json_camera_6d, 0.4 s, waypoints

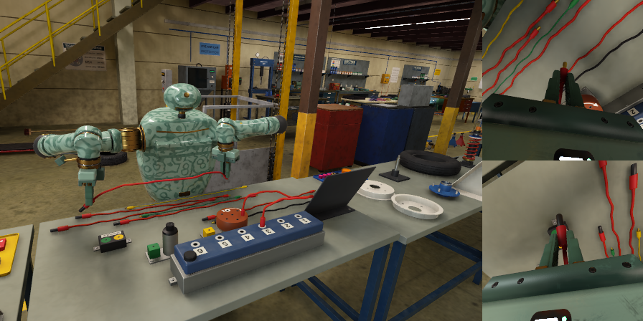R -510 134 962, -13 95 28, -34 -31 89, 16. L -69 62 1265, -2 93 38, 90 18 -39, 11. Base. Camera 627, 6 -95 -31
{"right": {"position": [-0.510, 0.134, 0.962], "rotation": [-0.932, -0.024, -0.361, -0.337, -0.310, 0.889], "gripper": 0.016}, "left": {"position": [-0.069, 0.062, 1.265], "rotation": [0.430, -0.333, 0.839, 0.903, 0.183, -0.390], "gripper": 0.011}, "base": [0.000, 0.000, 0.000]}

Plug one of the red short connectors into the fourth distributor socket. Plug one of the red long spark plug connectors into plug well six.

{"right": {"position": [-0.428, 0.101, 0.927], "rotation": [-0.983, 0.133, -0.124, -0.160, -0.309, 0.937], "gripper": 0.000}, "left": {"position": [-0.064, 0.034, 1.206], "rotation": [0.048, -0.165, 0.985, 0.997, 0.073, -0.036], "gripper": 0.000}, "base": [0.000, 0.000, 0.000]}
